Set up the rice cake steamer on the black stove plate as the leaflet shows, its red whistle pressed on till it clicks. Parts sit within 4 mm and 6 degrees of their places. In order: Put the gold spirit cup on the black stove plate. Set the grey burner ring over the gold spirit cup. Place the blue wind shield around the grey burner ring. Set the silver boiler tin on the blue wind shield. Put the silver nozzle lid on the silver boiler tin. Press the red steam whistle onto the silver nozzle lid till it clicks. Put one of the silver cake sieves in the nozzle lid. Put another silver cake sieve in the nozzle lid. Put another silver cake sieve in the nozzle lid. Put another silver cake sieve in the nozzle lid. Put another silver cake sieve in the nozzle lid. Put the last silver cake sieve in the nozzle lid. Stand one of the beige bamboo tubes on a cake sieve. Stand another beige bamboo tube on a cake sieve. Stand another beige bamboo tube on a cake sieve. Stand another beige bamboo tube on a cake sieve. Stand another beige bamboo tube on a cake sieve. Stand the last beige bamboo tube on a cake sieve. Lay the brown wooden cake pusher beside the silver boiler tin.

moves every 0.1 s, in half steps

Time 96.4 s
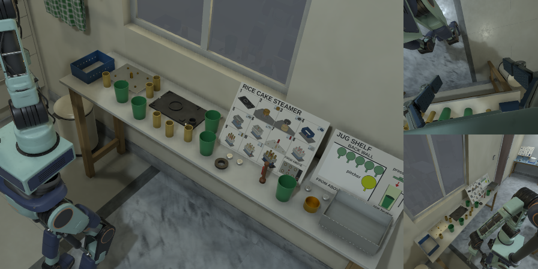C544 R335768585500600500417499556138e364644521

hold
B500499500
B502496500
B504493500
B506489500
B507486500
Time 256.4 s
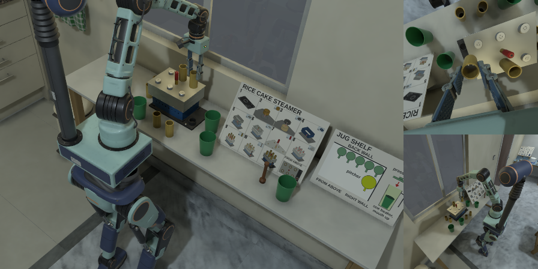C544 R509765625500600500423500564037e455657567

R506510557502490500500
R502508532
hold
hold
hold
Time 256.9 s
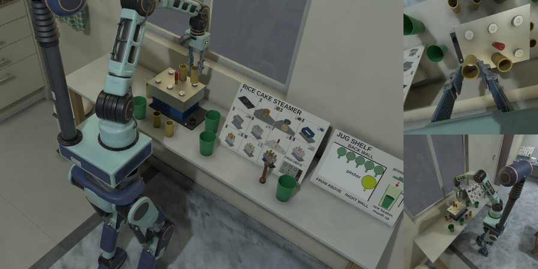C544 R510766633500600501421500561037e457661572

R504516524e499518527
R505532545498500500500e505534545
R504540540e508532539
R503534519e507520522
R502524507
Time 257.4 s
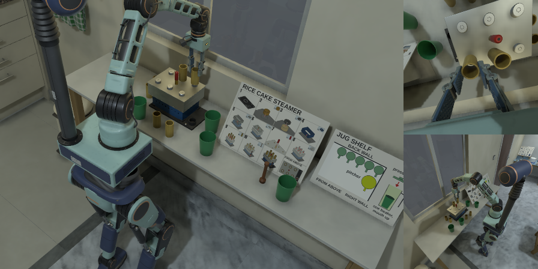C544 R511773640500600499421501561037e458667580

R500518502
R500518500
R500516500
R500510500
hold
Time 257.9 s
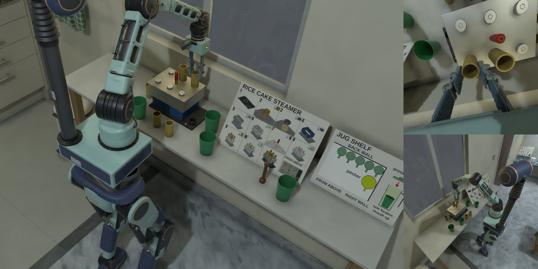C544 R511777640500600500421500561037e459669581

hold
R500506500500500500516
hold
hold
hold
hold
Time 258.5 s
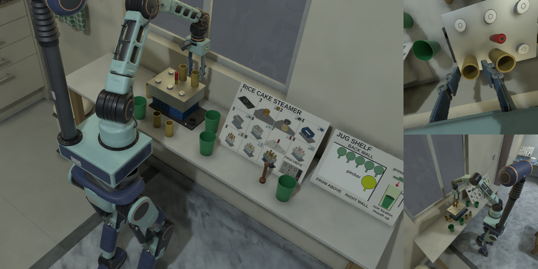C544 R511778640500600500421500561053e459669581

hold
R500486500
R500464500
R495450503500498500500
R487448509500494500500
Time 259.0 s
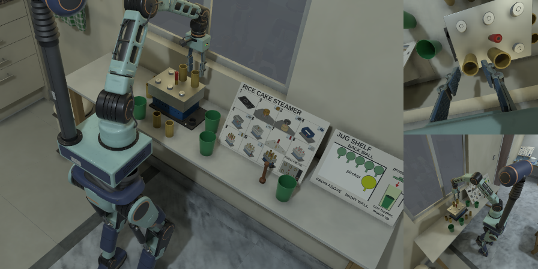C544 R511771640500600500420500560053e458667579

R469458523500488500504
R448470540498478500500
R432480555498472500500
R423494559500468500500
R421506560500466500500
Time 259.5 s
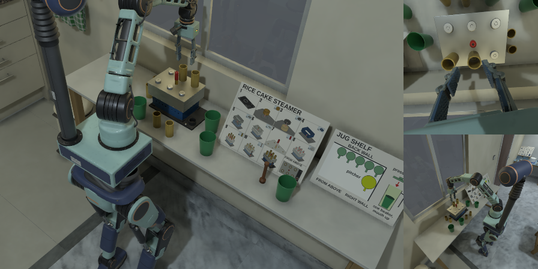C544 R497764652501600500409501542057e453666580

R418514562500466502500
R420524564500466502500
R424532561500468500500
R425540557502470500500
R429550552502472500500
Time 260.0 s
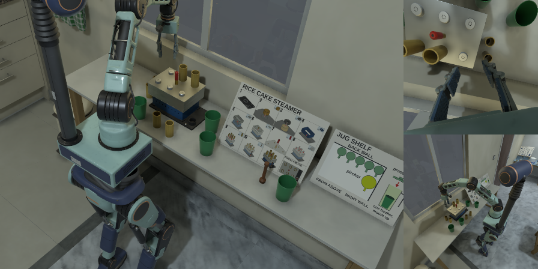C544 R475771668500600499401501513057e448675589

R438562548502474500500e476546537
R450574541502478500500
R464576528502484500500
R480568515502492500500
R492548506
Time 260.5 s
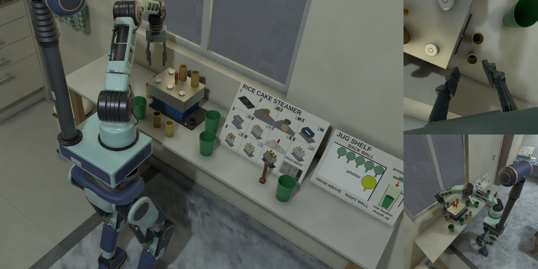C544 R463790677501600499400501495057e444687598

R498522501500498500500
hold
hold
hold
R500532502
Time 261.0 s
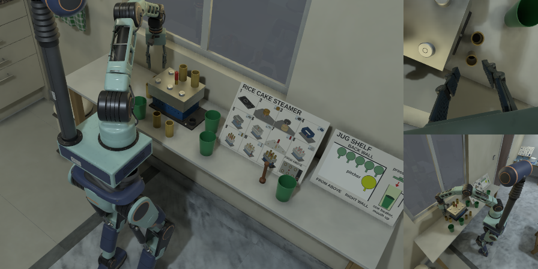C544 R463792677501600499400501494057e444688599

R500562502502502500500
R500582502
R499580504
R499568504502500500500
R500552502
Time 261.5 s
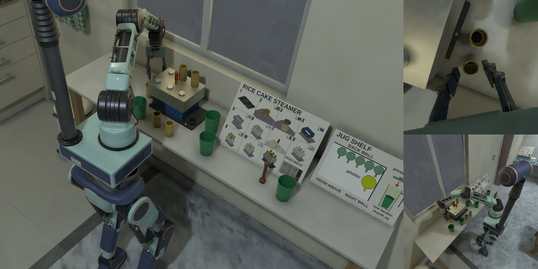C544 R462811678500600500400500495057e445698604

R500528498
hold
hold
R500498500500500500460
R500500502500500500460
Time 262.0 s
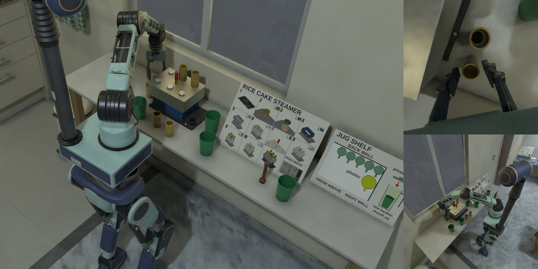C544 R462815678500600501400500495057e445699604

R500500502500500500460
R500500500500500500460
R500500498500500500460
hold
hold
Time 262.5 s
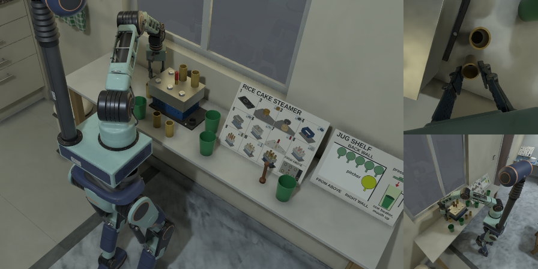C544 R462815678500600501400500495038e445699604

hold
R500474500
R500446500
R500420500
R500406500
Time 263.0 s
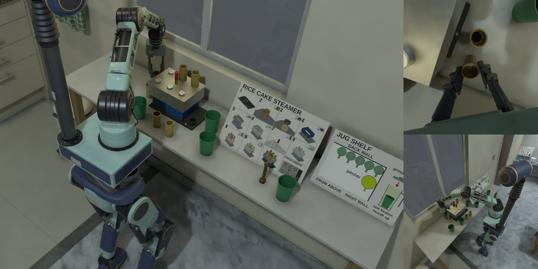C544 R462805678500600501400500495037e445693602

R503396497
R508394494
R518396488
R528400480e504454468
R539412469e508456467
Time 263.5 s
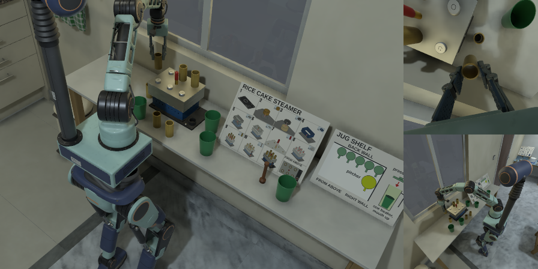C544 R466776675500600501400500495037e445680593

R547430462e515458467
R549460461e518470471
R539488469e515482481
R523502481e508492492
hold
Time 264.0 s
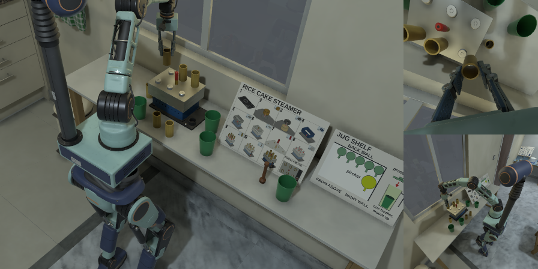C544 R476767667500600501400500495037e449672587

hold
hold
R516516486
R532532473
R531536477500502502500
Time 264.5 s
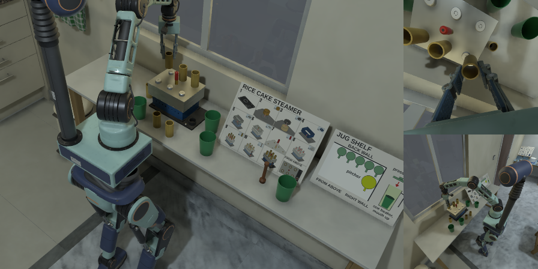C544 R480770664500600500400500495037e450672586

R515530489
R503526497
R500520498
R500516498
R500514500
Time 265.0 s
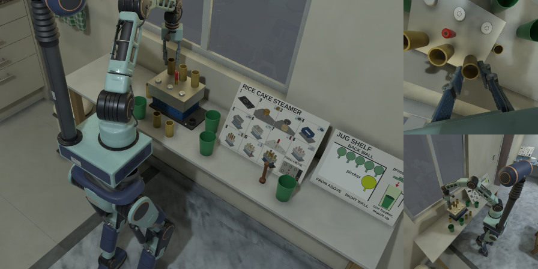C544 R482777662500600500400500496037e451673587

R500510500
hold
hold
R500506502498500500515
hold
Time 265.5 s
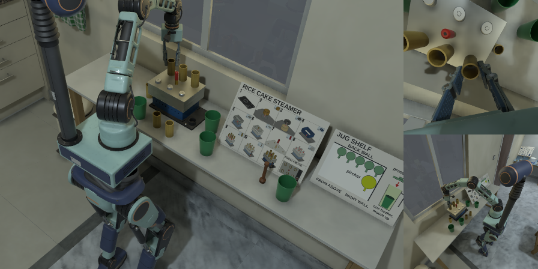C544 R482777662500600500400500496038e451674588

hold
hold
R500488498
R500468500
R498454500500498500500
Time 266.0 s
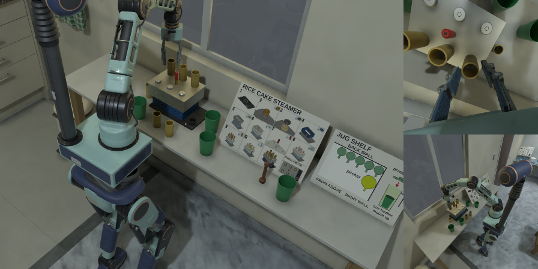C544 R482775663500600500400500496053e451673587

R492452500500496500500
R475462502500490500504
R456474501500482500500
R440490501500474500500
R427500502500468500500
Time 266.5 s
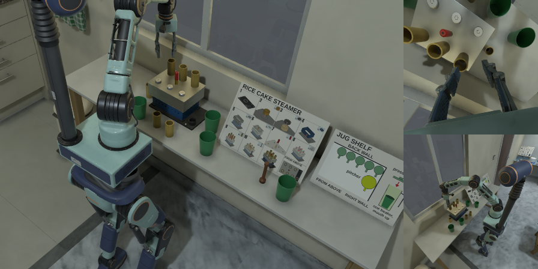C544 R473766663500600500401500483057e448669583

R421516500500468500500
R423530501500468500500
R438544501500474502500
R456558501500482502500
R479562501500490500500
